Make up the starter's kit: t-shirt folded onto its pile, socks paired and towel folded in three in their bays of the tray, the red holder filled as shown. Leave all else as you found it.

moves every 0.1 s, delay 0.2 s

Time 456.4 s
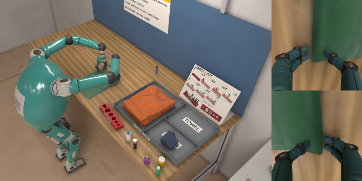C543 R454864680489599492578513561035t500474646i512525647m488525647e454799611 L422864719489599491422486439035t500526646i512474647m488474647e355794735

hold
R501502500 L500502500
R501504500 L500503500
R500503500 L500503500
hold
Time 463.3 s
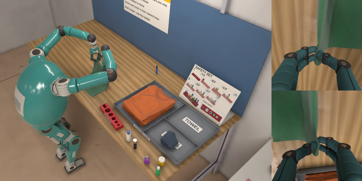C543 R446832675506600507578491562001t500492642i512510645m488511646e458782598 L415833713508600505422509438000t500508643i512492645m488492645e343775741

R499478499503500498500e499486495 L499478499502500496500
R499478499503500498500 L499478499502500496500t500484492e494487499
R500479500503500497500 L500479499502500497500e494485498
R501478501503500497500 L501478501502500497500e496489498
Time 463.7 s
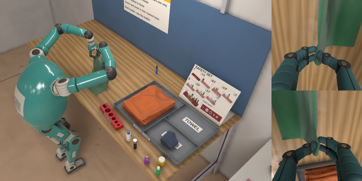C543 R445822674510599512578485561001t500493642i512510646m488511646e458777596 L415823713514599508423516439000t500508643i512492645m488493645e340771742

R502478501503500497500 L502478502502500496500e496492499
R503479502503500497500i500485493 L502479502502500496500t500483491e495491499
R503479503503500497500m500484493 L503479502502500497500i500515493
R504478503503500497500 L505478503502500497500
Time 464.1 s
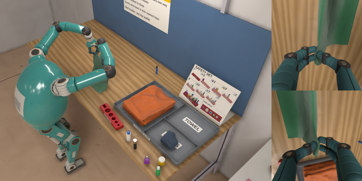C543 R446812675515598516577478560001t500493642i512511646m488511646e457771594 L415813713520597511424522439000t500508643i512492645m488492645e337766741

R505478504504500497500 L506478504502500496500
R506479504504500497500 L505479505502500496500
R506479505503500497500 L505479505502500496500
R507479505503500497500 L506479505502500496500
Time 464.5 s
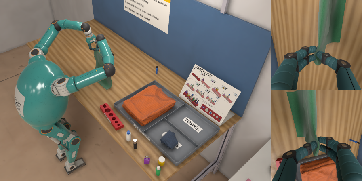C543 R448803676519596522576472559001t500493642i512511646m488511646e456768594 L418803715525596514425528440000t500508643i512492645m488492646e337762740

R507480505503500497500 L507480505502500496500
R507480505503500497500 L507480504502500496500
R507481505503500497500 L507480505502500496500
R507481505504500497500 L507481506502500497500
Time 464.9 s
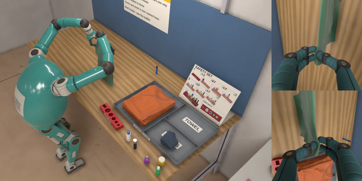C543 R451793678523594526574466557001t500493642i512511646m488511646e454764594 L420794717531594516427534441000t500507643i512492645m488492646e336759739

R508481506504500497500 L507482506502500497500
R509482506503500497500 L508482506502500496500
R509482507503500497500 L509482507502500496500
R510482508503500497500t500514493 L509482508502500496500
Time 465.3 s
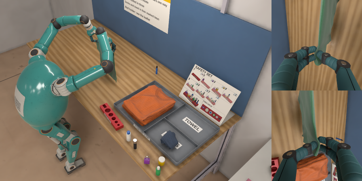C543 R454785681527591531573460556001t500493642i512511646m488511646e453761595 L424786720535592519429539442000t500507643i512492645m488492646e337756737

R511483509503500497500 L510482509503500496500
R511483509503500497500 L511483509503500497500
R510484508503500498500 L510485508502500497500m500515493
R510486507503500498500 L509487508501499497500
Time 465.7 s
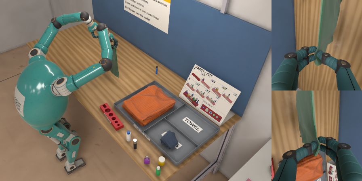C543 R459777685531589534571455554001t500493642i512511646m488511646e451758597 L428778723541589522431546444000t500507643i512492646m488492646e339754735

R507490506502500498500 L507489506501500498500
R505493504501500498500 L505493504501500498500
R503497502 L503497502
hold
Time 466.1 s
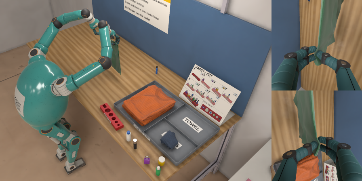C543 R462772687533587537570451552001t500493642i512511646m488511646e450756599 L432772726543587523433549444000t500507643i512492646m488492646e341752733

hold
hold
hold
hold
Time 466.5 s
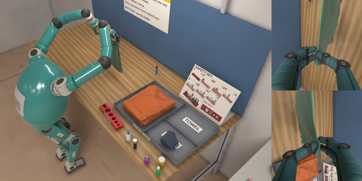C543 R463771688533587537570451552001t500493642i512511646m488511646e450756600 L432772726544586524433549444000t500507643i512492646m488492646e341752733

L499500500
hold
hold
hold
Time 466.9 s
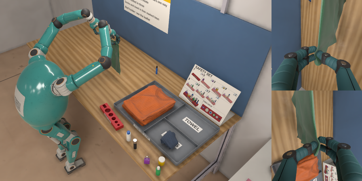C543 R463771688533587537570451552001t500493642i512511646m488511646e450756600 L432772726544586524433550444000t500507643i512492646m488492646e341752733

hold
hold
hold
hold
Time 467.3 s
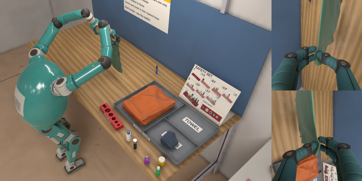C543 R463771688533587537570451552001t500493642i512511646m488511646e450756600 L432772726544586524433549444000t500507643i512492646m488492646e341752733

hold
hold
hold
hold
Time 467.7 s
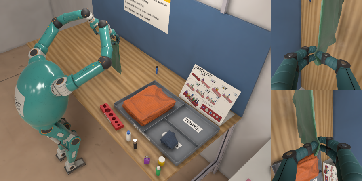C543 R463771688533587537570451552001t500493642i512511646m488511646e450756600 L432772726544586524433549444000t500507643i512492646m488492646e341752733

hold
hold
hold
hold
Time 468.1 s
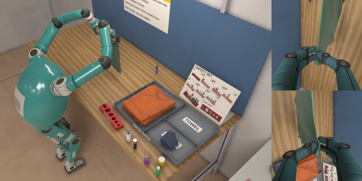C543 R463771688533587537570451552001t500493642i512511646m488511646e450756600 L432772726544586524433549444000t500507643i512492646m488492646e341752733

hold
hold
hold
hold
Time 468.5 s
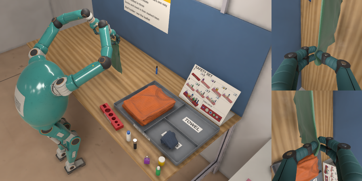C543 R463771688533587537570451552001t500493642i512511646m488511646e450756600 L432772726544586524433549444000t500507643i512492646m488492646e341752733

B500499500
B500497500
B500496500
B500494500
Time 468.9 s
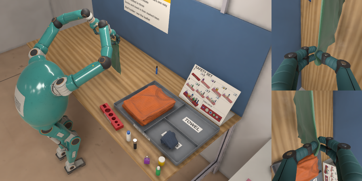C543 R463771688533587537570451552001t500493642i512511646m488511646e450756600 L432772726544586524433549444000t500507643i512492646m488492646e341752733

B500492500
B500491500
B500489500
B500487500
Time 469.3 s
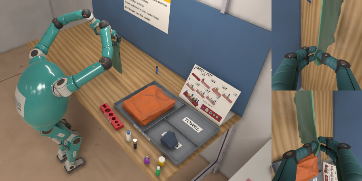C543 R465771685533587537570451552001t500493642i512511646m488511646e451756598 L434772724544586524433549444000t500507643i512492646m488492646e342752731

B500486501
B500484501
B500483500
B500481500
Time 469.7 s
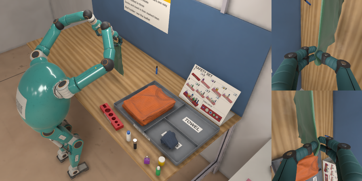C543 R468771681533587537569451552001t500493642i512511646m488511646e455756594 L438772720544586524434549444000t500507643i512492646m488492646e346752727

B500480500
B500478500
B500477500
B500475501
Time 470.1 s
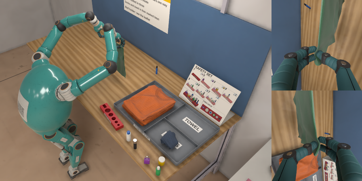C543 R474771674533587537569451552001t500493642i512511646m488511646e460756587 L443772713544586524434549444000t500507643i512492646m488492646e351752720

B500474501
B500473500
B500472500
B500471501
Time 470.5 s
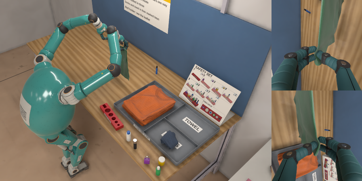C543 R480771666533587537569451552001t500493642i512511646m488511646e467756579 L450772704544586524434549444000t500507643i512492646m488492646e357752712

B500469501
B500468500
B500467500
B500466501
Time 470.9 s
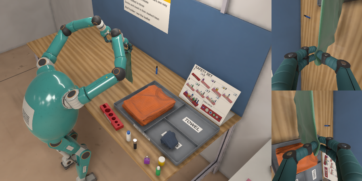C543 R488771656533587537569451553001t500493642i512511646m488511646e475756569 L458772694544586524434549444000t500507643i512492646m488492646e365752701

B500465501
B500465500
B500464500
B500463501
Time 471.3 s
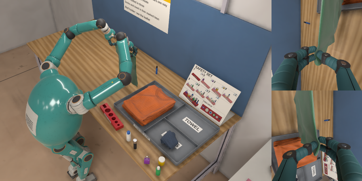C543 R498771644533587538569451553001t500493642i512511646m488511646e484756557 L467772682544586524434549444000t500507643i512492646m488492646e374752690

B500462501
B500462501
B500461500
B500461500
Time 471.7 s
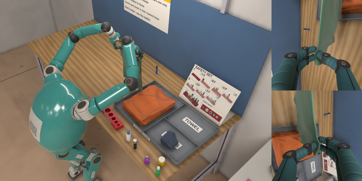C543 R508771631533587538569451553001t500493642i512511646m488511646e494756545 L477772670544586524434549444000t500507643i512492646m488492646e384752677

B500461501
B500460501
B500460501
B500460500
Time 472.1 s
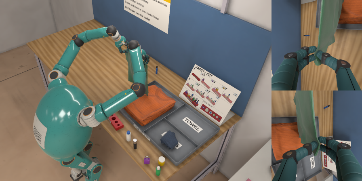C543 R519771618533587538569451553001t500493642i512511646m488511646e505756532 L488772656544586524434549443000t500507643i512492646m488492646e395752664

B500460500
B500459501
B500459501
B500460501
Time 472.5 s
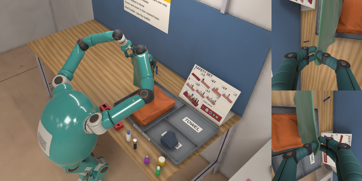C543 R530771604533587538569451553001t500493642i512511646m488511646e516756518 L499772642544586524434549443000t500507643i512492646m488492646e406752650

B500460501
B500460501
B500461500
B500462500
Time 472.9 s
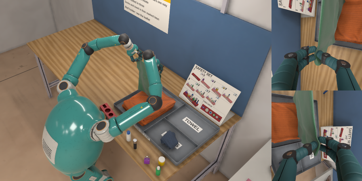C543 R541771591533587538569451553001t500493642i512511646m488511646e528756504 L510772629544586524434549443000t500507643i512492646m488492646e417752636

B500462500
B500462501
B500462501
B500463501
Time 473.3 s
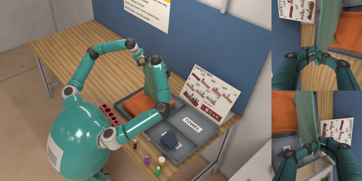C543 R552771577533587538569451553001t500493642i512511646m488511646e538756491 L521772616544586524434549443000t500507643i512492646m488492646e428752622

B500464500
B500465500
B500466501
B500467501
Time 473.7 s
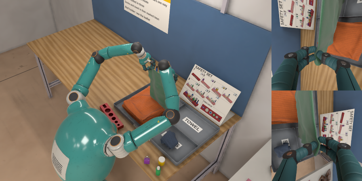C543 R562771565533587538569451553001t500493642i512511646m488511646e549756478 L531772603544586525434549443000t500507643i512492646m488492646e438752610

B500468500
B500469500
B500470501
B500471501
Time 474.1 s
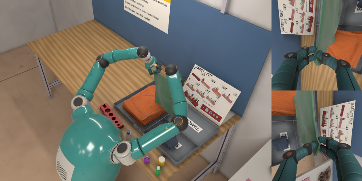C543 R571771554533587538569451553001t500493642i512511646m488511646e558756467 L540772592544586525434549443000t500507643i512492646m488492646e447752598

B500472500
B500473500
B500475500
B500476501
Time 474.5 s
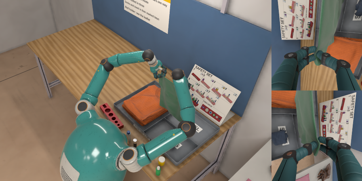C543 R579771544533587538568451554001t500493642i512511646m488511646e566756457 L548772582544586525435549443000t500507643i512492646m488492646e455752588

B500477501
B500479500
B500481500
B500482500
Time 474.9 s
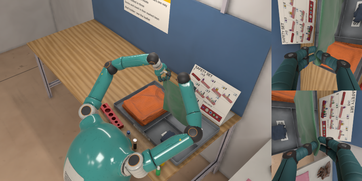C543 R585771536533587538568451554001t500493642i512511646m488511646e573756449 L554772574544586525435549443000t500507643i512492646m488492646e462752580

B500483500
B500485500
B500487501
B500488501
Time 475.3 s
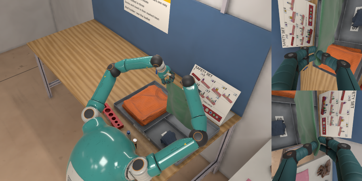C543 R590771530533587538568451554001t500493642i512511646m488511646e579756443 L559772568544586525435549443000t500507643i512492646m488492646e467752574

B500490500
B500492500
B500493500
B500495500
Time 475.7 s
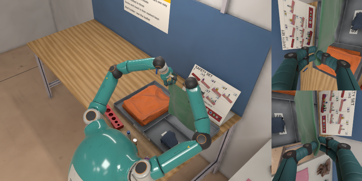C543 R594771527533587538568451554001t500493642i512511646m488511646e582756439 L562772565544586525435549443000t500507643i512492646m488492646e470752570

B500497500
hold
hold
hold
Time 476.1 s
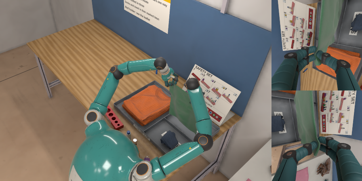C543 R595771525533587538568451554001t500493642i512511646m488511646e583756437 L563772563544586525435549443000t500507643i512492646m488492646e472752568

hold
hold
hold
hold
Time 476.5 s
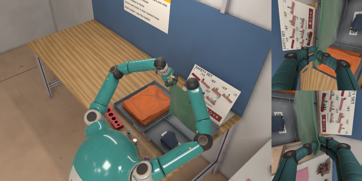C543 R595771525533587538568451554001t500493642i512511646m488511646e583756437 L563772563544586525435549443000t500507643i512492646m488492646e472752568

hold
hold
hold
hold
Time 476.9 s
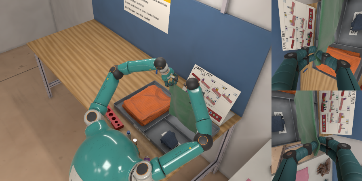C543 R595771525533587538568451554001t500493642i512511646m488511646e583756437 L563772563544586525435549443000t500507643i512492646m488492646e472752568

hold
hold
hold
hold
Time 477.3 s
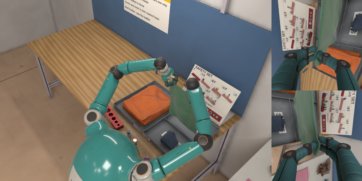C543 R595771525533587538568451554001t500493642i512511646m488511646e583756437 L563772563544586525435549443000t500507643i512492646m488492646e472752568

R501501498 L501501499
R503503497 L503503497
R505506495 L505506495
R505507494 L506507495
R505508494 L506508495
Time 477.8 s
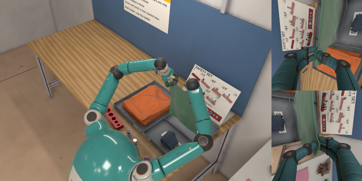C543 R595772525533586538568451554001t500493642i512511646m488511646e584756436 L564772563544586525435549443000t500507643i512492646m488492646e472752568

R505508494 L506509494500501500500
R506509494500501500500 L506509494
R505509495 L505508495
R504509496 L504509496
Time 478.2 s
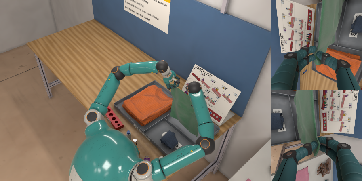C543 R598775522533586538568451554001t500493642i512511646m488511646e586759433 L566776560544587525434549443000t500507643i512492646m488492646e474753567

R504509496 L504509497
R503509497 L504509498
R502509498 L503510499
R502510499 L502510500500501500500
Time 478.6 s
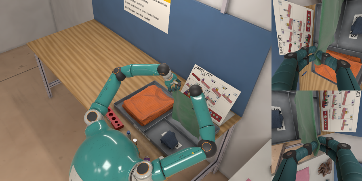C543 R600779520533587538569451553001t500493642i512511646m488511646e587761430 L568780559544587525434549443000t500507643i512492646m488492646e476755567

R502510500 L501510500
R501510501 L501510501
R500511501 L501511501
R500510501 L501510501
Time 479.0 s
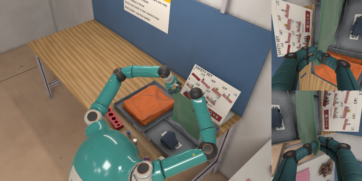C543 R601784520533586538569451553001t500493642i512511646m488511646e589763429 L569784558544587524434549444000t500507643i512492646m488492646e476757568

R501509500500501500500 L500509501
R501507500 L500507500
R501505501 L500505501
R501505501 L501505501
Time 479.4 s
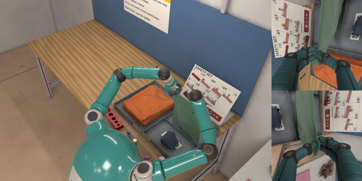C543 R601788520533586538569451553001t500493642i512511646m488511646e589765429 L570789559544587524434549444000t500507643i512492646m488492646e476759569

R502506502 L503506502
R504508503 L505508503
R506510505 L506510505
R507510506 L507510506
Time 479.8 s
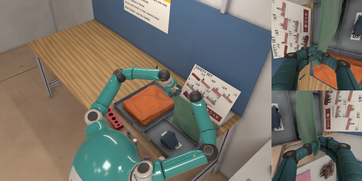C543 R601790521533586538569450553001t500493642i512511646m488511646e590766429 L570791559544587524434549444000t500507643i512492646m488492646e476760569

R508508506 L508508507
R510507507 L509507507
R510507508 L509506508
R511506509501500499500 L510505509501500499500
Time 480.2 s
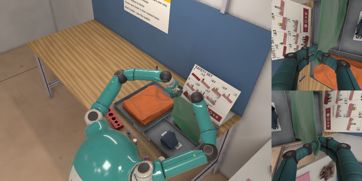C543 R604795523533587538569451553001t500493642i512511646m488511646e590768430 L574795562544587524434549444000t500507643i512492646m488492646e478763569

R511505509 L511505509
R511505508 L511505509
R511505509 L511506510
R511505509501500499500 L511506509500500499500
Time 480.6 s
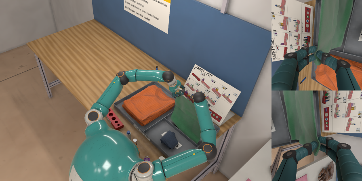C543 R609797527534586538569450552001t500493642i512511646m488511646e590770433 L578798565545586524434550444000t500507643i512492646m488492646e481765568

R511506508 L510506509
R510507508 L510506508501500499500
R510508508501500499500 L509508507
R510508507 L509509508501500499500
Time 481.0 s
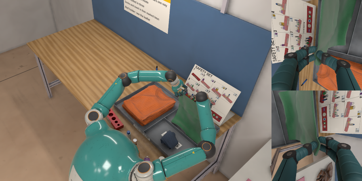C543 R614800531534586539569449552001t500493642i512511646m488511646e589772437 L583800569545586524434550444000t500507643i512492646m488492646e484767567

R509509507501500499500 L509509508501500498500
R509509507502500499500 L509509507
R509510506 L508509507
R509510506501500499500 L508510507501500499500
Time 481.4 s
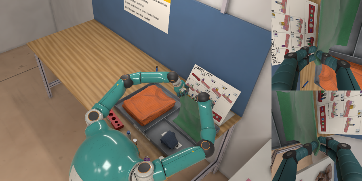C543 R618803534535585540568448552001t500493642i512511646m488511646e589774439 L587804573546585526435552445000t500507643i512492646m488492646e487769566

R508511507501500499500 L508510507501500498500
R508510507501500499500 L508511507
R508510506501500499500 L508510507501500499500
R508511506502500499500 L508510506501500499500
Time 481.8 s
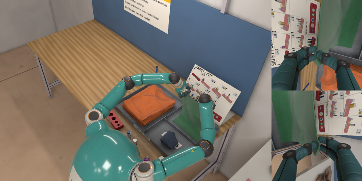C543 R622808537536584541567446551001t500493642i512511646m488511646e589777441 L591809576548584526436554445000t500507643i512492646m488492646e489772565

R508511506502500498500 L507511506501500498500
R507511506 L506512507501500498500
R507511505501500499500 L507512506501500498500
R507512505501500499500 L507511506
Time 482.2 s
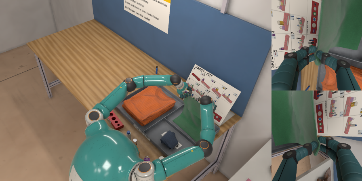C543 R626813540537582543566444550000t500494642i512511646m488511646e589780443 L595813578549583527437555445000t500507643i512492646m488492646e491775564

R507513505501500498500 L507512505501500498500
R507512505502500498500 L506512505
R506512504 L506512505501500498500
R506512504502500499500 L505512505
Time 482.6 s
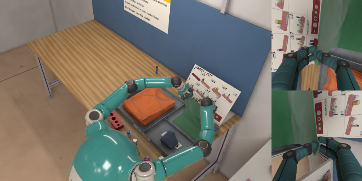C543 R629818543539581544565442549000t500494642i512511646m488511646e588783445 L598819581551581528439558446000t500507643i512492646m488492646e493779564

R506513504 L505513505501500499500
R505512504501500499500 L505512505501500499500
R504511503 L504511504
R503509502 L502509502501500499500
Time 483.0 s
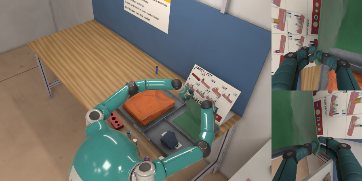C543 R632823545540580546565440548000t500494642i512511646m488511646e588786446 L601824583553580529440559447000t500507643i512492646m488492646e495782563

R502506501 L502506501
hold
hold
hold
